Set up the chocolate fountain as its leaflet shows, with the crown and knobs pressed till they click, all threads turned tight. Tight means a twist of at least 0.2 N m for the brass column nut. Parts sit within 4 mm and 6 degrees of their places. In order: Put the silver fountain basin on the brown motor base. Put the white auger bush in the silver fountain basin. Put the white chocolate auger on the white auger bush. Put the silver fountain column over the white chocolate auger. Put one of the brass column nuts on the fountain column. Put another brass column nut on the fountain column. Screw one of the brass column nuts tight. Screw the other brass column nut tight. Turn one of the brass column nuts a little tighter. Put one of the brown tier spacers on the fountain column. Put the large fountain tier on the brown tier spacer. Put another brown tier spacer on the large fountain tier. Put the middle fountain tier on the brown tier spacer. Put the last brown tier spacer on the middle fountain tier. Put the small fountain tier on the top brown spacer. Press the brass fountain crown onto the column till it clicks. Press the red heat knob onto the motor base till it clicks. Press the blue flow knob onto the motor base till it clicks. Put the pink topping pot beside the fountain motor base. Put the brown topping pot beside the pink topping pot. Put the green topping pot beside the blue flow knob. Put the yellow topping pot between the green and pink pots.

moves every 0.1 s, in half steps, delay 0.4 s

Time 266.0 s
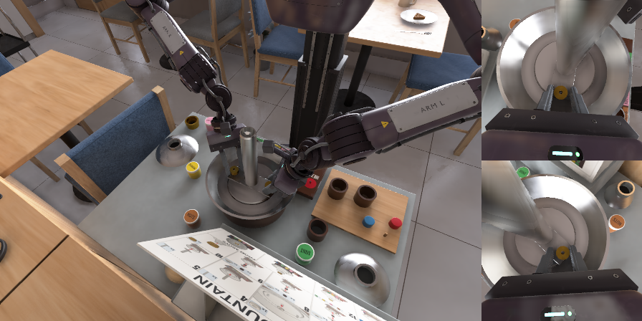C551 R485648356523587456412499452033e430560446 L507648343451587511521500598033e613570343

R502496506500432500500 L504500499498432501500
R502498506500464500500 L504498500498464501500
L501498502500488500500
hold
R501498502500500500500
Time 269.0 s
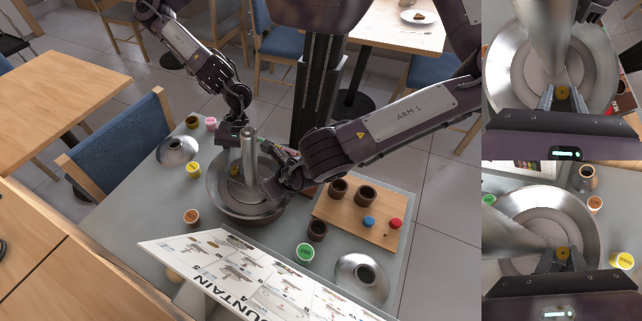C551 R484648356491586451402500518035e436569442 L507648343468586539577500564033e596563336

R503498503499380498500 L498498494498382501500
R503498508500384500481 L502500495498384501481
R503496508502406499500 L503498497499404503500
R504496505502434499500 L502498499499432503500
R503498503500482500500 L501498502500482500500
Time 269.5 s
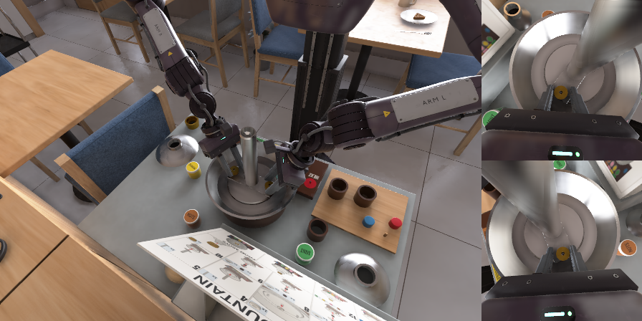C551 R485648357539587469440499420033e431556441 L507648342452587489478500598033e616573345

R503498501500532500500 L500500504499534498500
R504498499500576500500 L498500507499578498500
R502500499500604500500e472532581 L498500507500604500500
R501498497499616498500 L501500508500616500500
R500498500499618498500 L501500508499618498500
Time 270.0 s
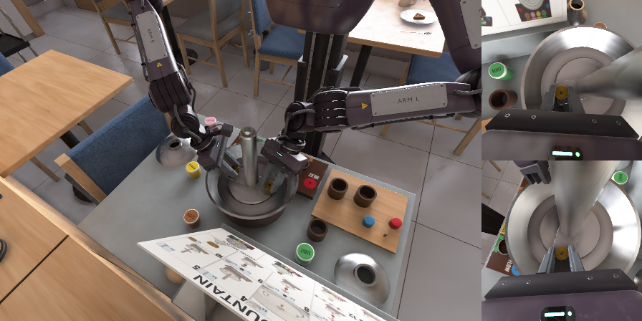C551 R485648357549587489479500402025e435551429 L507648341460587469439500579024e612580348

R500498500499618498500 L503500508500616500500
R499498503499616498510 L505500507500614500510
R500498504497596499508 L504500505498594501509
R501498504497568499500 L504500505498566501500
R503498503499520498500 L503498503498516501500
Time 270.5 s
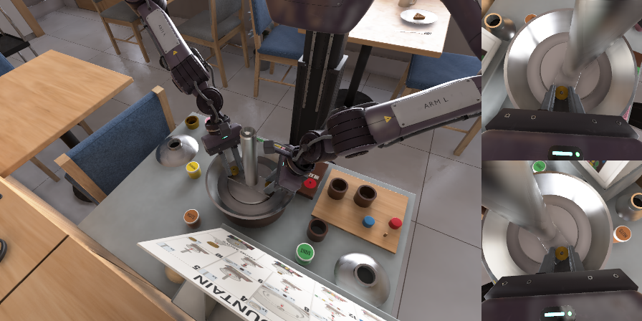C551 R484648356512587452403499475025e431562446 L507648343455586523544499590024e609567340

R505498502500468500500 L501498502499466498500
R505498502500424500500 L500500500499424498500
R506498504500396500500 L497500499498398501500
R503498503497384499500 L499498496498384501500
R505498502499382498500 L498498494500382500500
